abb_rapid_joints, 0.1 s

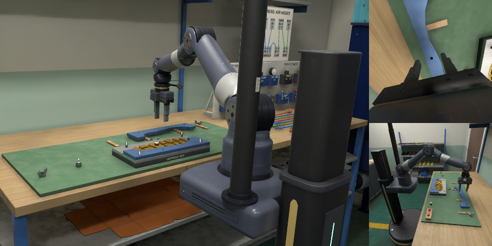R joints 12 64 41 0 75 75, 677 -136 83, 0 0 -100, -100 -5 0, 54. Torso joints 522. Base. Camera -616 796 457, 75 -62 -24, -63 -78 4
MoveAbsJ [12.3,63.9,41.3,-0.3,74.7,75.0], vmax, fine, tool0;
g_MoveTo 53.6;
Set_torso [522.0];
Set_base [0.0,0.0,0.0];

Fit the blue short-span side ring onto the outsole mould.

MoveAbsJ [12.3,64.1,41.2,-0.3,74.6,75.0], vmax, fine, tool0;
